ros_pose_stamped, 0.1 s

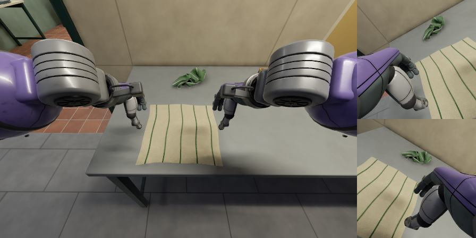R 450 -120 167, 0 13 -99, 100 0 0, 58, tips 15 11 125, 21 83 126, 4 83 125, -13 84 122. L 451 112 168, 1 -13 -99, -100 -4 0, 56, tips 15 -11 124, 21 -82 125, 4 -83 125, -13 -82 122. Base. Head 0 49. Camera 179 0 461, 66 0 -75, 0 -100 0
right_pose: {position: {x: 0.4501, y: -0.1198, z: 0.1669}, orientation: {x: -0.706, y: -0.705, z: -0.046, w: 0.044}}
right_gripper: {position: 0.0577}
right_thumb: {thumb_x: 0.0151, thumb_y: 0.0105, thumb_z: 0.1246}
right_index: {index_x: 0.0208, index_y: 0.0833, index_z: 0.1257}
right_middle: {middle_x: 0.0041, middle_y: 0.0832, middle_z: 0.1251}
right_ring: {ring_x: -0.0126, ring_y: 0.0836, ring_z: 0.1217}
left_pose: {position: {x: 0.4509, y: 0.1116, z: 0.1681}, orientation: {x: 0.720, y: -0.691, z: 0.048, w: 0.045}}
left_gripper: {position: 0.0560}
left_thumb: {thumb_x: 0.0146, thumb_y: -0.0114, thumb_z: 0.1242}
left_index: {index_x: 0.0211, index_y: -0.0823, index_z: 0.1251}
left_middle: {middle_x: 0.0040, middle_y: -0.0825, middle_z: 0.1255}
left_ring: {ring_x: -0.0127, ring_y: -0.0824, ring_z: 0.1220}
base: {forward: 0.0000, left: 0.0000, turn_left: 0.000}
head: {pan: 0.001, tilt: 0.850}

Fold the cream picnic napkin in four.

right_pose: {position: {x: 0.4451, y: -0.1199, z: 0.1559}, orientation: {x: -0.684, y: -0.727, z: -0.045, w: 0.040}}
right_gripper: {position: 0.0551}
right_thumb: {thumb_x: 0.0151, thumb_y: 0.0125, thumb_z: 0.1246}
right_index: {index_x: 0.0208, index_y: 0.0813, index_z: 0.1257}
right_middle: {middle_x: 0.0041, middle_y: 0.0812, middle_z: 0.1251}
right_ring: {ring_x: -0.0126, ring_y: 0.0816, ring_z: 0.1217}
left_pose: {position: {x: 0.4459, y: 0.1127, z: 0.1571}, orientation: {x: 0.698, y: -0.713, z: 0.047, w: 0.040}}
left_gripper: {position: 0.0524}
left_thumb: {thumb_x: 0.0146, thumb_y: -0.0144, thumb_z: 0.1242}
left_index: {index_x: 0.0211, index_y: -0.0803, index_z: 0.1250}
left_middle: {middle_x: 0.0040, middle_y: -0.0795, middle_z: 0.1255}
left_ring: {ring_x: -0.0127, ring_y: -0.0804, ring_z: 0.1220}
head: {pan: 0.002, tilt: 0.849}
